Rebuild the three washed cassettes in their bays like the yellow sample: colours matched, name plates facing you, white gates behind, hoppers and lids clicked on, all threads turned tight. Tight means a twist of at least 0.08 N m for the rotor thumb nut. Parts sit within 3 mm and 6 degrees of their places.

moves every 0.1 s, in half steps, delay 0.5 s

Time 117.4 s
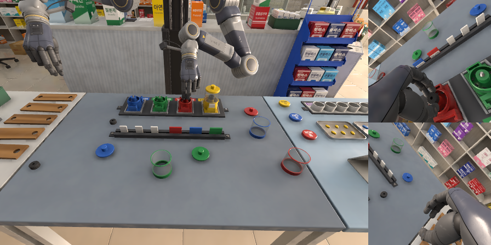C540 R393561392500600500533500406027t515526625i524568626m506567625r490540566l479539560e364506491 L503593407500600500494500600018t516469624i524435625m506436625r490460563l479460558e571577444

L502504502502602500500i498510497l500499498
L502504502502598500500i498510497m500510497r499499497l500499498
L502504502502592500500l500499498
L502504500500590502500t501482494i499509497l500499498
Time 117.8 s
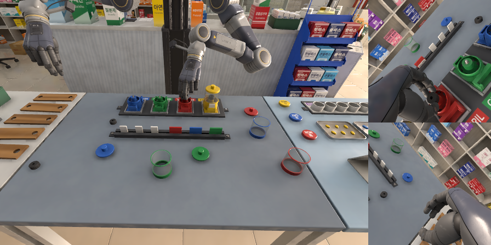C540 R393561392500600500533500406027t515526625i524568626m506567625r490540566l479539560e364506491 L503593407500600499549500587017t516469624i524436625m506437624r491460561l479460555e589566446

L502504500500590502500
L502504500500592500500t501483495i499508498m500508497r500498499l500499499
L500504500502600500500t501484495i499507498
L500504500502606500500t501485495
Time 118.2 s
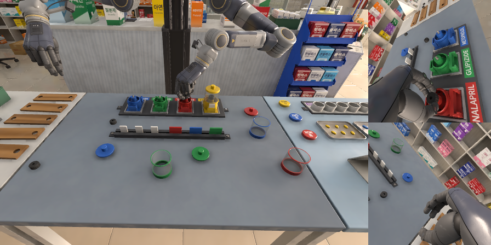C540 R393561392500600500533500406027t515526625i524568626m506567625r490540566l479539560e364506491 L503593407501600500595499531017t515468624i523436625m506437625r490459557l478459552e601545439

L500504502500608500500m500507497e424486426
L500504502500606500500
L500502502500592498500e422480442
L500502502500572498500t501483495m499508497
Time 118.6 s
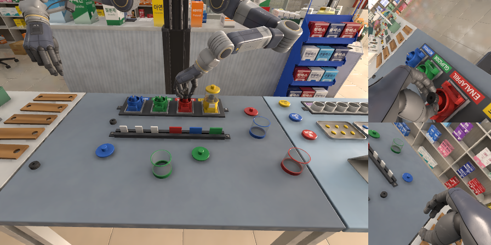C540 R393561392500600500533500406027t515526625i524568626m506567625r490540566l479539560e364506491 L503593406500600500592500461017t515469624i524436625m506437625r490458556l478458551e594541428

L502502502500544500500t501482494i498508498m499509497
L502502502
hold
hold
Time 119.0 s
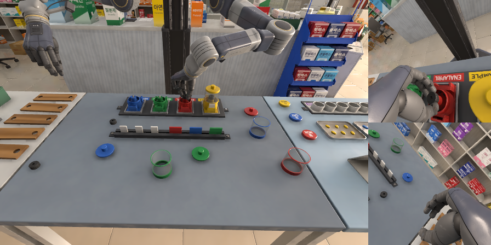C540 R393561392500600500533500406027t515526625i524568626m506567625r490540566l479539560e364506491 L503593406500600500540500408017t515469624i524436625m506437625r490457556l478458551e578537414

L502500502t501486496i499507498m500507498
Lt500495498i500503499m500503499
L500498502t500501500i500499500m500499500
L502498502500496498500t500502500i500498500m500498500
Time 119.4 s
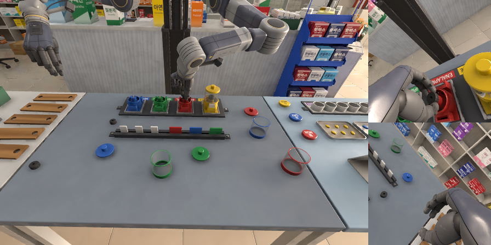C540 R393561392500600500533500406027t515526625i524568626m506567625r490540566l479539560e364506491 L503593406499600500522500402017t515469624i524436625m505437625r490457556l478458551e573536411

L502498502500468500500t500502500i500497500m500497500e524502512
L502498502500436500500t500503500i500496500m500496500
L504498504500414500500t500503500e570518550
L504500504500400500500t500503500r500502503l500500503
L502500504500396502500t500503500m501499500r500502506l500501504e576518572
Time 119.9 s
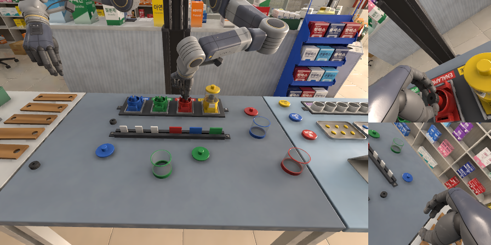C540 R393561392500600500533500406027t515526625i524568626m506567625r490540566l479539560e364506491 L503593406500600500523500403021t515471624i524435625m505435625r490457556l478458551e573536411

L502498502500396502500m501499500r500501504l501502506
L502498502500398500500r500500502l501502503
L500500504500402500500r500500502l500501502e538522562
L500500506500406500500l500500502e512566568
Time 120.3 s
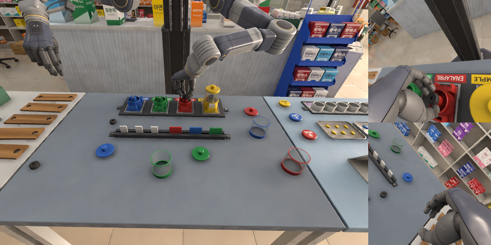C540 R393561392500600500533500406027t515526625i524568626m506567625r490540566l479539560e364506491 L503593406501600500575500434028t515474624i524431625m505432625r490458557l478458551e588540421

L500498504500408500500i500499500r500500502e492582562
L500498500498406500500r500500502
L502500500498402500500r500500502l501500501
L502500500500398500500r500500502
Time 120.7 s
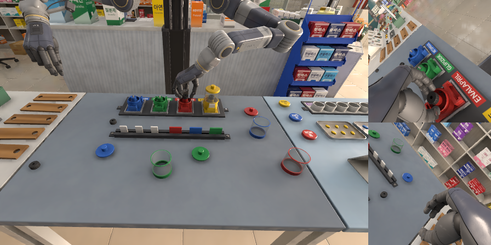C540 R393561392500600500533500406027t515526625i524568626m506567625r490540566l479539560e364506491 L503593407500600500600500506030t515476624i524431625m506431625r490459561l478460556e600543436

L500500498500394498500r500500502l500501501
L502500500500400498500t500499500l500501501
L502500504500416498500t501493499i499503500m500504499r500500499l500500499
L502504504500442496500t500496500i500504500m500505500r500500501l501500500
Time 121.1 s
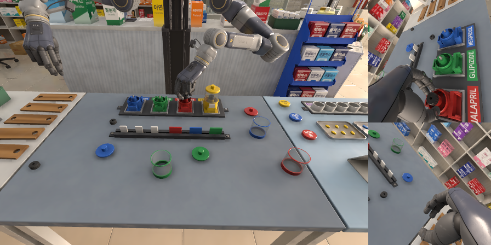C540 R393561392500600500533500406027t515526625i524568626m506567625r490540566l479539560e364506491 L503593407499600500571500570031t515476624i524430625m506431625r490459564l478460558e595561448

L504506504500474496500i500504500
L504504502t499499501i500504500m500503501l500500501
Lt500498500i500503500
Lt500499500i499500500m500501500
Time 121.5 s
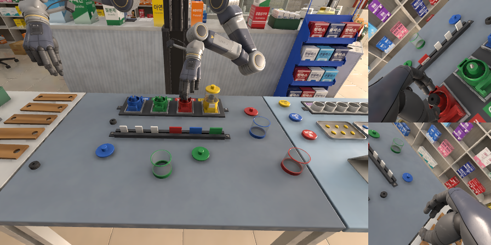C540 R393561392500600500533500406027t515526625i524568626m506567625r490540566l479539560e364506491 L502592407498600500506501600029t515474624i524430625m506431625r490459565l478461559e574577447

Lt501492498i499503499m500504498r500500498l500500498
Lt501485495i499507497m499508496r500500497
L502500502500514500500t502482494i499509497m499509496l501500497e520490498
L502502502500544500500t502482494i499510497m500510496r500500497
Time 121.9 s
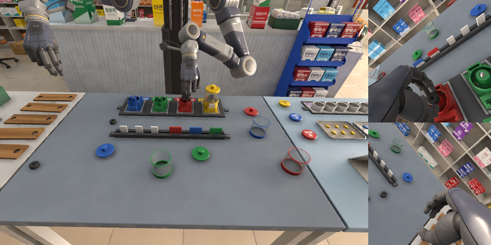C540 R393561392500600500533500406027t515526625i524568626m506567625r490540566l479539560e364506491 L503593407500600499494501600021t515471624i524435625m506436626r490459566l479461560e570579446

L502502502500574500500m500509497r500500497l501499497
L502502502502594500500t501483495r500500497e604432510
L502504502502602500500r500500497l500500498
L502504504502602500500t500482494r500500497l500500498
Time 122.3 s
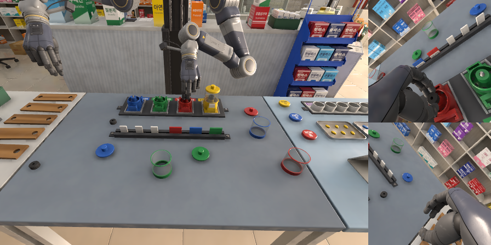C540 R393561392500600500533500406027t515526625i524568626m506567625r490540566l479539560e364506491 L503593407500600499499501600017t515469623i523436624m506437624r490459564l479461558e571578446

L502504504502600502500
L502504502502596502500t500483494r500499497l500499498
L502504500500592500500e510440454
L502504500500594500500
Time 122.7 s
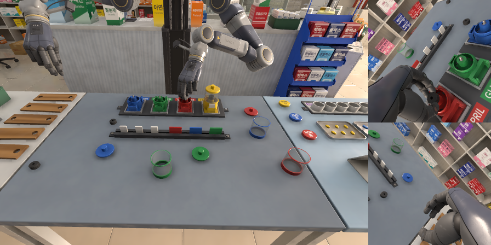C540 R393561392500600500533500406027t515526625i524568626m506567625r490540566l479539560e364506491 L503593407501600500561500579017t516469624i524436624m506438625r490459560l479460555e592564447

L502502500502596500500r499499499l500499499
L502504500502600500500
L500504500502606500500
L500504502500608500500e424482422
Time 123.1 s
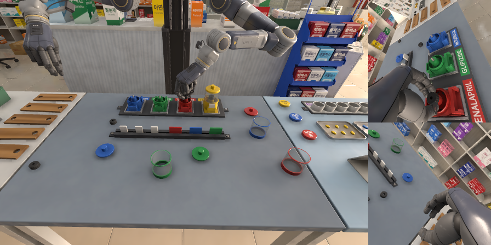C540 R393561392500600500533500406027t515526625i524568626m506567625r490540566l479539560e364506491 L503593407501600500598499518016t516469623i524436624m506438625r490459557l479459552e600546439

L500504502500606500500
L500502502500594498500
L500502502500576498500t499486495i499508498m500507497r500499499e432480454
L500500502500546498500t500494498i500503499m500503499
